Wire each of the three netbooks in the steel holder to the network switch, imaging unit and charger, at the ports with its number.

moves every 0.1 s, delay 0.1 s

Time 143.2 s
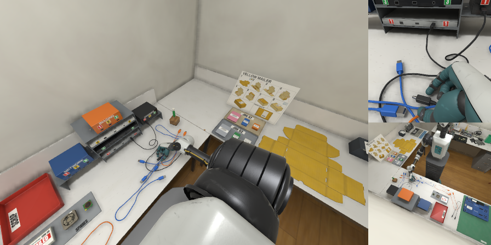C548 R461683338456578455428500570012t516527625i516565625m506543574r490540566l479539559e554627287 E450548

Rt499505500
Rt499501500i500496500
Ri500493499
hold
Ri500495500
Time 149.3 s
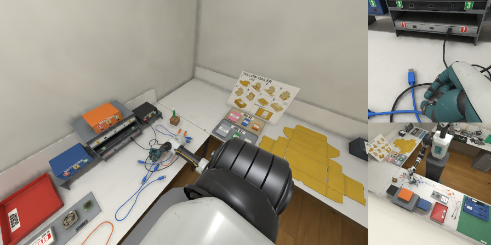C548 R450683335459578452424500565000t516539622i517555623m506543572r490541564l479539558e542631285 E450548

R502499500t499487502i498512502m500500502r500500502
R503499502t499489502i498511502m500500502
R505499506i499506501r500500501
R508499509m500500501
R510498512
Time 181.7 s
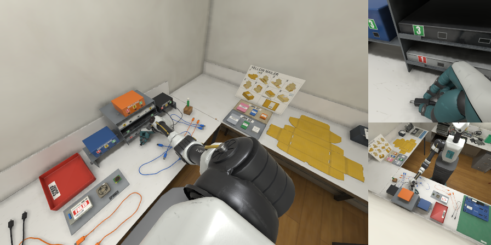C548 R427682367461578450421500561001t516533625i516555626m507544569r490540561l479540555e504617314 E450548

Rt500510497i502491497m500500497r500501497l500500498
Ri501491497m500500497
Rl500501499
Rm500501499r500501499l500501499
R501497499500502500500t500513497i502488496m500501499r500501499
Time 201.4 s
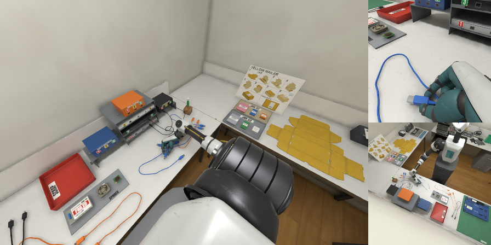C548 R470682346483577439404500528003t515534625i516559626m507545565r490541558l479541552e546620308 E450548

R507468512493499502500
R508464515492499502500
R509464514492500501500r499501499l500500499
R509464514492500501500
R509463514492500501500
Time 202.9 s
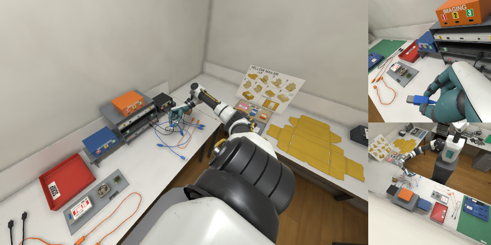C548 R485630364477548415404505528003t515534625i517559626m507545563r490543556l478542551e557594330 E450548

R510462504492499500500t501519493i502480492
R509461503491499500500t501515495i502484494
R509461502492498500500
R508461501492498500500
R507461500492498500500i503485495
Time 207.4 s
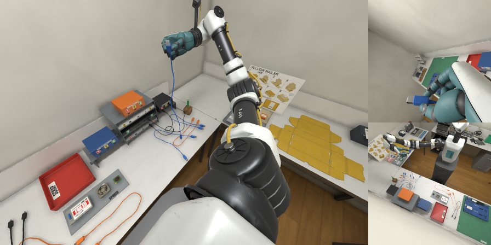C548 R488534361486498401402518513003t515534625i517559626m507545562r490543556l478542551e554567342 E450548

hold
hold
hold
hold
hold
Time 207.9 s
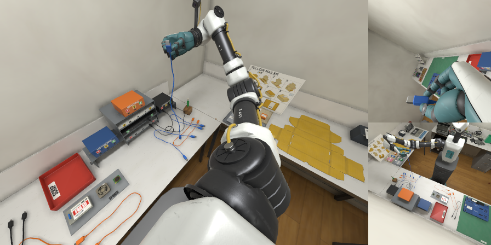C548 R488534361486498401402518513003t515534625i517559626m507545562r490543556l478542551e554567342 E450548

hold
hold
hold
Rt503515495
hold
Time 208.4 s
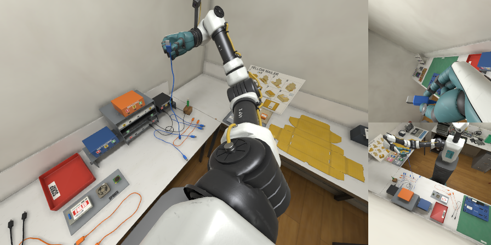C548 R488534361486498401402518513003t515534625i517559626m507545562r490543556l478542551e554567342 E450548

hold
hold
hold
B500502500
B500512500
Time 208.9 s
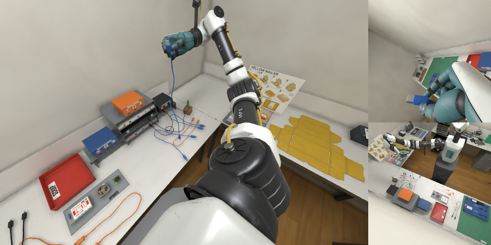C548 R488534361486498401402518513003t516534625i517559626m507545562r490543556l478542551e554567342 E450548

B500527499
B501543499
B501552499
B501554499
B501547499
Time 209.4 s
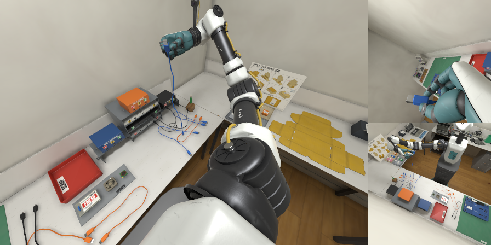C549 R487534359486498401402518513003t516534625i517559626m507545562r490543556l478542551e553567340 E450548

B501533500
B500516500
hold
hold
hold
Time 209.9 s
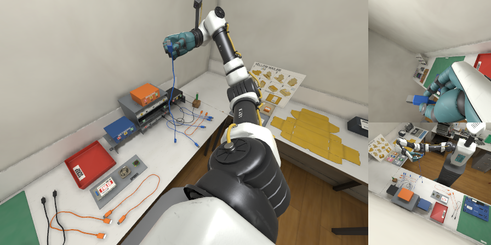C548 R490534362486498401403518513003t516534625i517559627m507545562r490543556l478542551e556567344 E450548

hold
hold
hold
hold
hold
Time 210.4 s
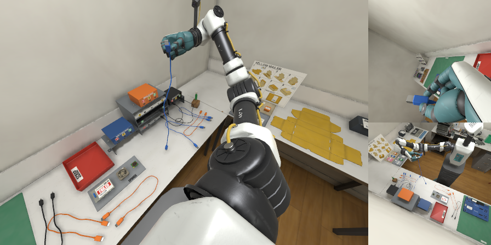C548 R488534360486498401403518513003t516534625i517559627m507545562r490543556l478542551e555567342 E450548

hold
hold
hold
hold
hold
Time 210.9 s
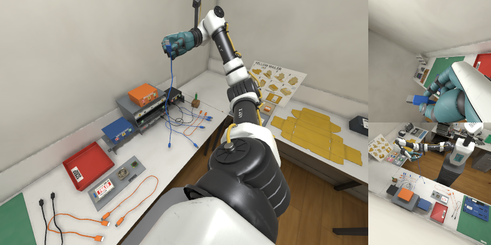C548 R488534361486498401402518513003t516534625i517559627m507545562r490543556l478542551e554567342 E450548

hold
hold
hold
hold
hold
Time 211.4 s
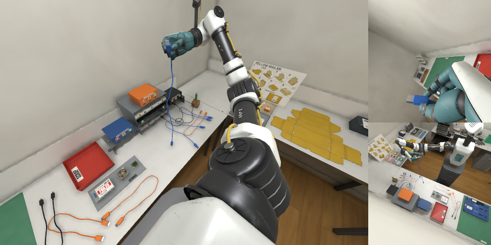C548 R489534361486498401402518513003t516534625i517559627m507545562r490543556l478542551e554567342 E450548

Rt501514496
hold
hold
hold
hold
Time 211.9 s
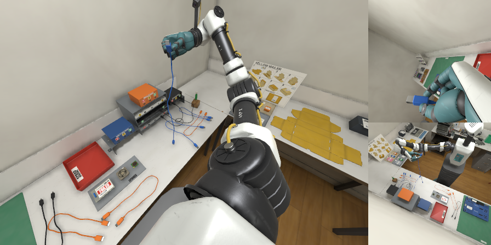C548 R488534361486498401402518513003t515534625i517558626m507545562r490543556l478542551e554567342 E450548

hold
hold
hold
R492499493502501498500
R484500487504502496500
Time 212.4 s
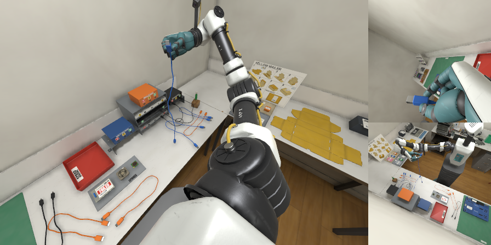C548 R488534361486498401403518513003t515534625i517558626m507545562r490543556l478542551e554567342 E450548

R472501479507504494500
R464502474509505492500t502514496i501486495
R459503471510505492500t502515495i501485494
R459504471509506492500t502517494i502483493
R460507471510507492500t502520493i503481492
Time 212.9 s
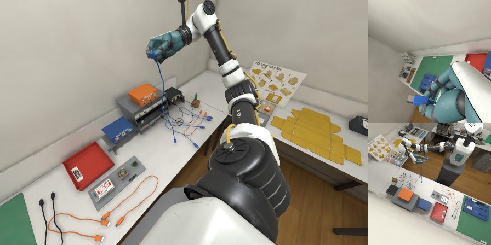C548 R474536351481512403406526522003t515534625i516558626m507545562r490543556l478542551e552569342 E450548

R462511472510508491500t503522492i504479491
R466518474510509490500t503524491i505477490
R471525476510509490500t503521493i504479492
R479530482510509489500t502519494i503482493
R487532487510509489500t501517495i502484494
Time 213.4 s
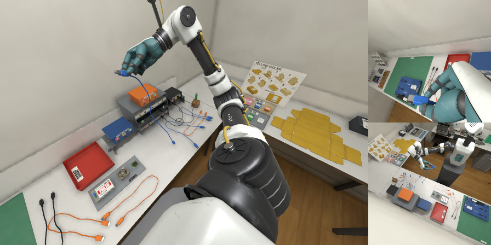C548 R456545338472532410415535539003t515534625i517558626m507545562r490543556l478542551e543577343 E450548

R495533494509510488500t502514496i499485495
R503532499508510488500t502513496i502487496
R509531504508509487500
R514528508507509487500
R517527511507509487500
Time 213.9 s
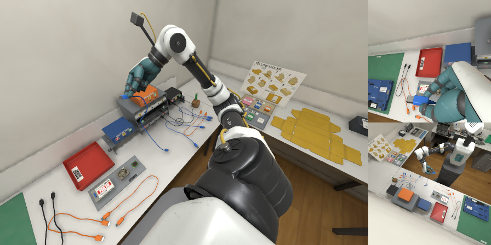C548 R455564338466553422434545560003t515534625i516558626m507545562r490543556l478542551e547582340 E450548

R519526513507509487500
R520526514506508486500
R521526515506509486500
R520527516506509486500t502514496i502485495
R519528517506510486500t502513496i502486495
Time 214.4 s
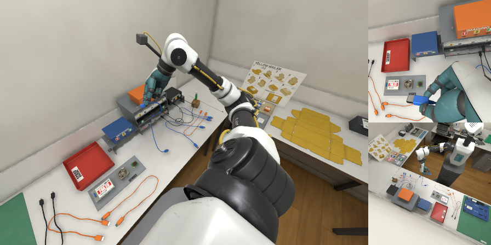C548 R464578345469567433453551572003t515534625i516558626m507545562r490543556l478542551e556578338 E450548

R517529518505511488500t502514496i502485495
R516532520506512489500t502513496i502486495
R514534521506512490500i501487495
R511536521507513491500t502516495i502484494
R508538522508514493500t502518494i502482493
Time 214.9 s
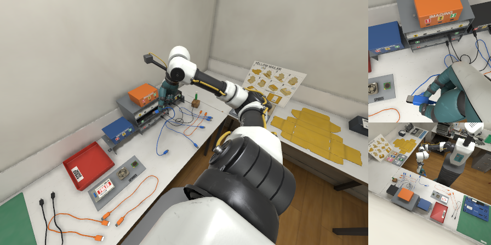C548 R473595356472579446479550584003t515533625i517558626m507545562r490543556l478542551e563576335 E450548

R505539522509514495500t502520493i503480492
R503540521509515498500t502523492i504478491
R500540520510515500500t503525491i505476490
R498538518510514502500t503526490i505475489
R495537517510514503500
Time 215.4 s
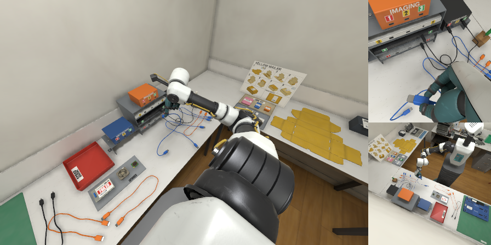C548 R476617369465588468507537593003t515534625i516558626m507545562r490543556l478542551e557600325 E450548

R493536515510514504500
R491537514510514505500
R488536512510514505500
R485536511510514505500
R480537510510515505500
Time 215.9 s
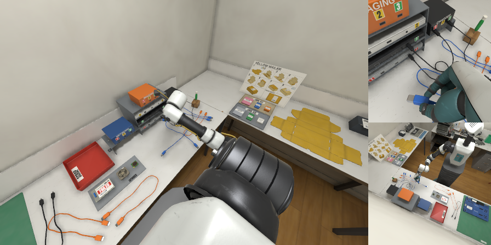C548 R473635377454588490526524594003t515534625i516558626m507545562r490543556l478542551e547618311 E450548

R477537509510515504500
R474537507510515503500
R472536507510515502500
R471535507509515501500t502525490
R470533508509515501500
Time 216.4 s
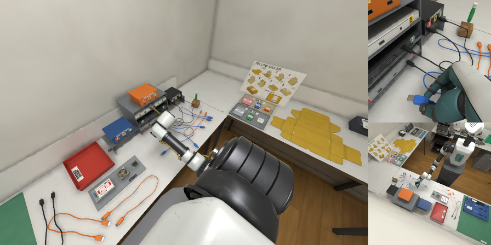C548 R463654383450585516548511587003t515534625i516558626m507545562r490543556l478542551e525631293 E450548

R469531510509515501500
R469529512509514501500
R472523512508512501500
R478517510506510501500
R485509507504507501500
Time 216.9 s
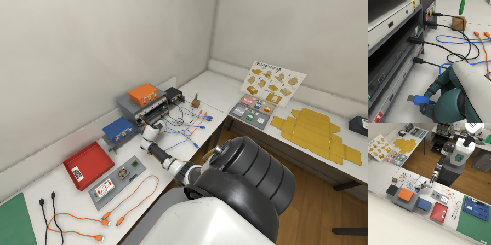C548 R449670390457581540568500573002t515534625i516558626m507545562r490543556l478542551e504628290 E450548

R490505505503504501500t501518494i503481493
R495501502502502501500t500512496i502487495
R498499500t501512496
hold
Rt501514496i502487496
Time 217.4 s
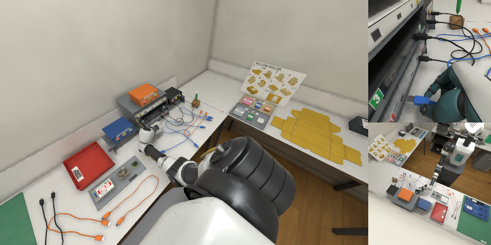C548 R444674393459578547573498568003t514533625i516558626m507545562r490543556l478542551e497625293 E450548

hold
hold
hold
R501497499
hold
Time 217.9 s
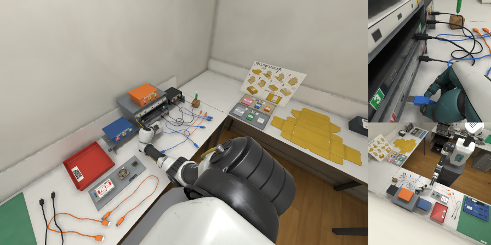C548 R444673393459578547573498568003t514534625i516559626m507545562r490543556l478542551e497625293 E450548

hold
hold
R499498500498501501500
R498499501496503503500
R497498502495503504500
R497499501495503504500
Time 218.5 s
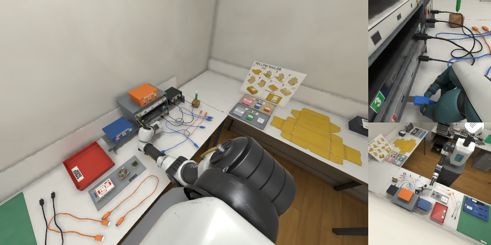C548 R444673393458579545574501567003t514534625i516559626m507545562r490543556l478542551e496624294 E450548

R497498502
R496498502
R497498502
R497498501
R497498501500501500500
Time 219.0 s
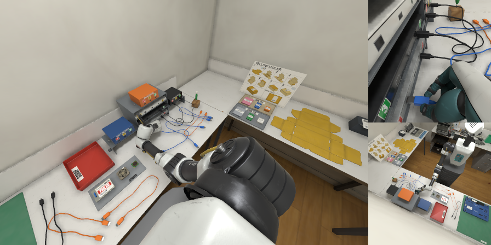C548 R442674395456579543576507565003t514534625i516559626m507545562r490543556l478542551e494623296 E450548

R497497501500502500500
Rt503513496
hold
hold
hold
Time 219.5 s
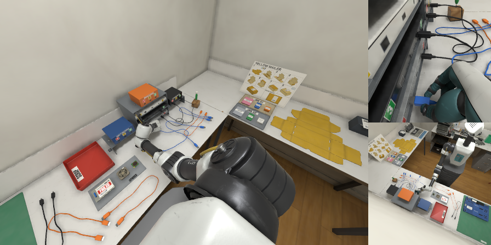C548 R441673395457579544577507563003t513534625i516559626m507545562r490543556l478542551e492621297 E450548

hold
hold
hold
R497498498501499501500
R494498498503499502500t504519494i503481493m500499501l500500501
R492499498504502503500t505524491i505476490
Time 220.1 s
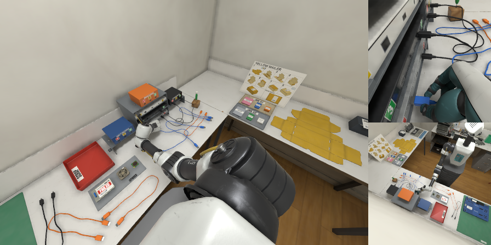C548 R441673395457579544577507564003t513534625i516559626m507545562r490543556l478542551e492621297 E450548

R492498498504507503500
R492498499503508503500t504526490i505473488l501500500
R491498500503507503500t506529487i507468484
R490498502503505503500t507532485i508463480m500501499
R489498502503503503500t508535482i509459476
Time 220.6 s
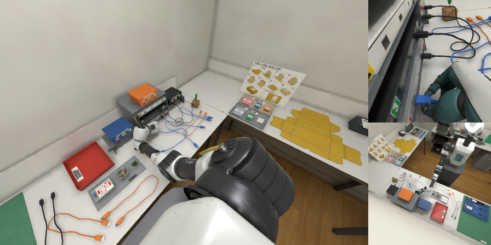C548 R438673396458574552582506557001t512537624i515560627m507544563r490543556l478542551e488619298 E450548

R490498502502501502500t510538479i510456472
Rt511541476i511452468
Rt511539477i512451467
Rt511537478i512449466
Rt511535479
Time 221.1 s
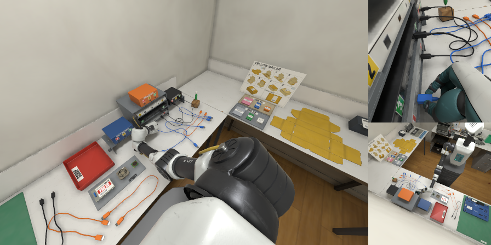C548 R437673396459572556584506554000t511542622i515564627m507545562r490543556l478542551e486618299 E450548

hold
R494500502
R493499501
R492497500
R492497501501499501500t512534480
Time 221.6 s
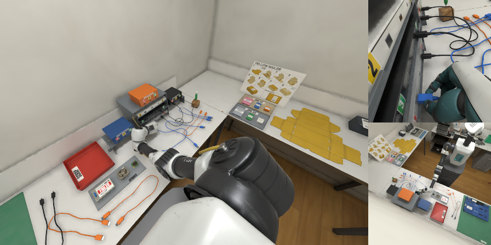C548 R437673396459572556584506554000t511542622i515565626m507545562r490543556l478542551e486617300 E450548

R492498503
R493498503501499502500
hold
hold
R499498504496493498500t512530483i511450471
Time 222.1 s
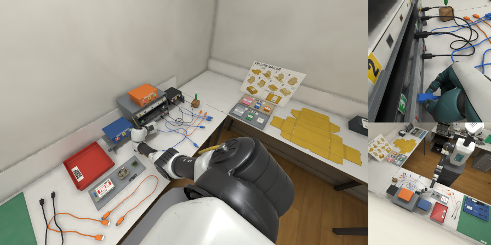C548 R436673397459571557584506553000t511543622i515565627m507545562r490543556l478542551e485617300 E450548

R505498505492488495500t511526487i510453476
R507498503493490496500t511523489i509456479
R506498500t510523489i508459480
R504499498i507463482
Ri507466483
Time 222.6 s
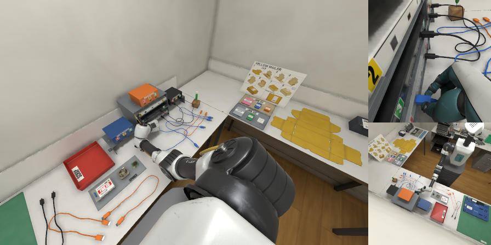C548 R439673397456578546578507562001t514537624i516560626m507545562r490543556l478542551e490620299 E450548

Ri506468484
Rt507528488
R501498498500500499500t505521492i504476490
R500498499t502507498i501491497
Rt500499500i500501500
R500498500t500497500i499503500
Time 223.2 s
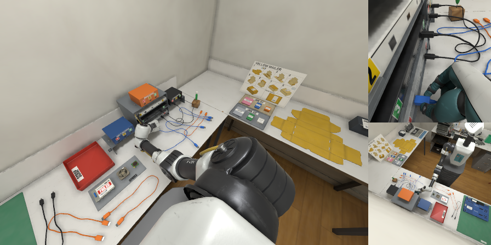C548 R439673396457578546578507563003t514535624i516559626m507545562r490543556l478542551e491620298 E450548

R500498499t500496500i499505500
R501495498t501490500i499510499m500499505r500500503l501498502
R503492495t501492500i499507499m499500505r500499504l500499502
R507486491t501496500m499500505r500498507l501498505
R510482488500499500500m500500503r500499504l500500504
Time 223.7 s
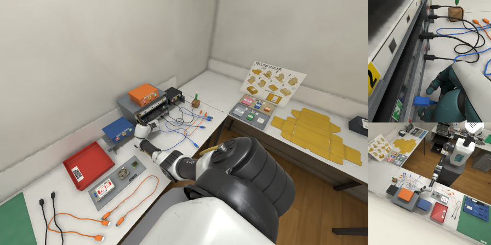C548 R440672396457578546578507562016t515525625i515568625m507545566r490542558l478541553e491621298 E450548

R512481489500495501500i500499500m500498505r500501503l500499502
R513483489500491501500r500500502l500500502
R514490491500486501500m500499504r500500502
R514495491500482501500
R516499491500480501500r500500501l500500502
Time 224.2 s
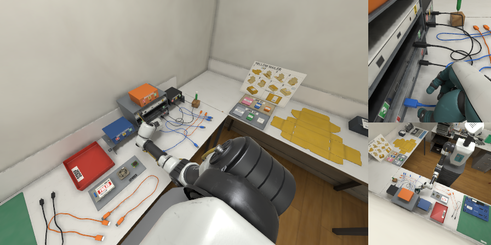C548 R446665391450577538568508573016t515525625i515569625m506543573r490541564l478540558e505629291 E450548

R516500490501480500500m500501501r500499501
R516500488501480500500l501500501
R516500487501480500500r500499501
R517500486501480501500
R516500485501480501500l500499500
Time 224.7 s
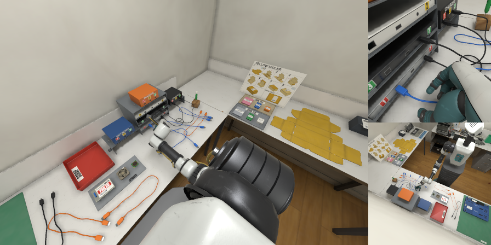C548 R453666385440577521541507591016t515525625i515568625m507544574r490540566l479540559e521632288 E450548

R516499484501480501500
R515498484501480501500
R515499483501480501500
R515499483501480501500
R515499482501480500500
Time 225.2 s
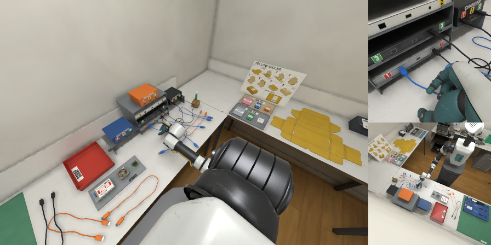C548 R460666377435576500507506600016t515525625i515568625m507544574r490540566l478539559e542630289 E450548

R515498481501480500500
R515499480502480501500
R515500478502480501500
R516503476502480500500
R516506475502480499500
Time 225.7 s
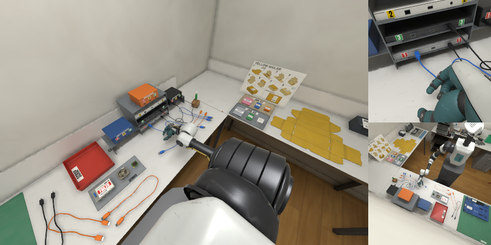C548 R468666366438576480472503596016t515525625i515568625m507544574r490540566l478539559e561621294 E450548

R513509477502484499500
R510512481502488499500
R505513487501492499500
R501512493501496499500
R499508497
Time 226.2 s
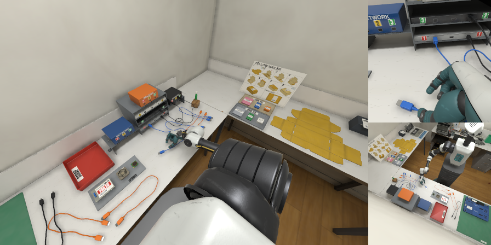C548 R475672355446577467449500586016t515525625i515568625m507544574r490540566l478539559e570614296 E450548

hold
hold
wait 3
R498499500
hold
hold
